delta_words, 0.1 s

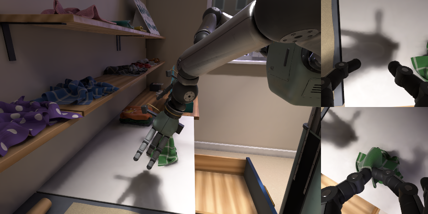R 49 261 790, -47 86 -21, -41 0 91, 0, tips 0 -13 142, 23 89 140, 0 1 145, -23 78 145. L -20 343 573, -41 90 12, 28 0 96, 39, tips 0 29 145, 23 -102 130, 0 -28 147, -23 -103 129. Base. Camera 1268, 1 32 95, 100 -2 0

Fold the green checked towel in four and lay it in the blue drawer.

R right 5 down 18 away 22 tipright 1t500526485i500501500m500460463r500501499 L right 3 down 23 away 14 tipright 1 open 1t500500500i500500500m500499500r500500500 B500500500
